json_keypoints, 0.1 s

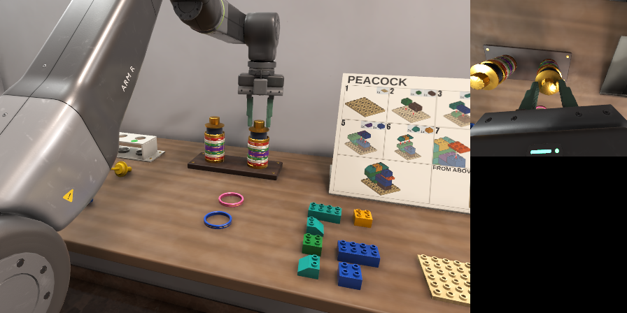R 734 -90 139, 0 0 -100, 16 -99 0, 36. Base. Camera -57 -248 344, 90 25 -35, 28 -96 2
{"arm": {"points": [735.0, -89.8, 258.7, 729.9, -61.9, 138.8, 739.1, -117.3, 138.6]}, "base": [0.0, 0.0, 0.000]}

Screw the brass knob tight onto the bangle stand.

{"arm": {"points": [735.3, -90.0, 258.6, 723.9, -60.7, 138.7, 745.3, -119.0, 138.5]}, "base": [-0.2, -0.1, 0.000]}
